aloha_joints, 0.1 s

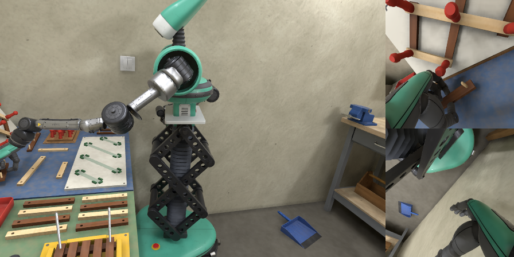R joints -55 10 0 132 0 -109 0, -55 -262 -18, -94 -18 -28, 29 -4 -95, 96, tips 15 -12 123, 21 106 124, 4 106 125, -13 107 122, -28 104 102. L joints 50 28 -42 52 20 -53 45, 664 333 20, 3 1 -100, -91 -41 -3, 7, tips 18 -30 106, 18 -62 108, 6 -44 67, -10 -41 60, -21 -40 55. Torso joints 316. Base. Camera 70 1205 557, -12 -93 -34, -99 9 9
[0.870, 0.486, -0.736, 0.913, 0.357, -0.929, 0.793, 0.08, 0.018, -0.030, 0.106, 0.018, -0.062, 0.108, 0.006, -0.044, 0.067, -0.010, -0.041, 0.060, -0.021, -0.040, 0.055, -0.964, 0.183, -0.003, 2.301, 0.000, -1.909, -0.002, 1.00, 0.015, -0.012, 0.123, 0.021, 0.106, 0.124, 0.004, 0.106, 0.125, -0.013, 0.107, 0.122, -0.028, 0.104, 0.102, 0.316, 0.000, 0.000, 0.000]

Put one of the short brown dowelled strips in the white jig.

[0.827, 0.530, -0.725, 1.028, 0.338, -0.994, 0.850, 0.05, 0.018, -0.031, 0.105, 0.018, -0.058, 0.106, 0.006, -0.044, 0.068, -0.010, -0.041, 0.060, -0.021, -0.040, 0.055, -0.966, 0.182, -0.004, 2.302, -0.001, -1.908, -0.001, 1.00, 0.015, -0.012, 0.123, 0.021, 0.106, 0.124, 0.004, 0.106, 0.125, -0.013, 0.107, 0.122, -0.028, 0.104, 0.102, 0.316, 0.000, 0.000, 0.000]
